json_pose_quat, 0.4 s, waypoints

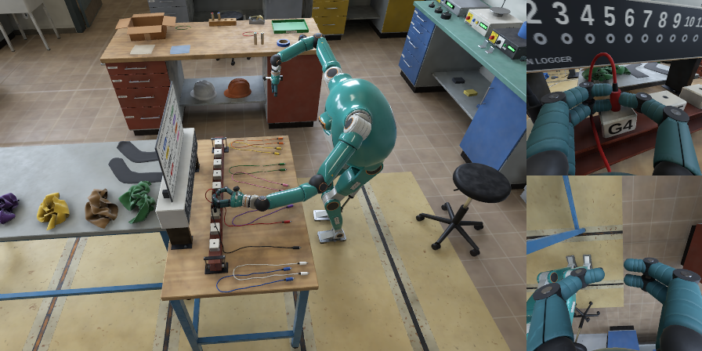R 395 -446 122, 1 0 -100, 0 -100 0, 24, tips 0 -21 129, 12 20 130, -12 20 130. L 766 438 130, 95 -30 -1, -30 -95 -7, 7, tips 0 14 129, 12 -10 131, -12 -10 130. Base. Camera 592 1505 1300, -4 -71 -70, -100 7 -1
{"right": {"position": [0.395, -0.446, 0.122], "rotation": [0.002, 1.000, -0.001, 0.007], "gripper": 0.024, "thumb": [0.000, -0.021, 0.129], "index": [0.012, 0.020, 0.130], "middle": [-0.012, 0.020, 0.130]}, "left": {"position": [0.766, 0.438, 0.130], "rotation": [0.082, 0.698, -0.131, 0.700], "gripper": 0.007, "thumb": [0.000, 0.014, 0.129], "index": [0.012, -0.010, 0.131], "middle": [-0.012, -0.010, 0.130]}, "base": [0.000, 0.000, 0.000]}

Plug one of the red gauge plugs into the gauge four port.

{"right": {"position": [0.397, -0.445, 0.122]}, "left": {"position": [0.766, 0.438, 0.114], "rotation": [0.078, 0.701, -0.135, 0.696], "gripper": 0.000, "thumb": [0.000, -0.005, 0.116], "index": [0.012, 0.007, 0.120], "middle": [-0.012, 0.007, 0.120]}}
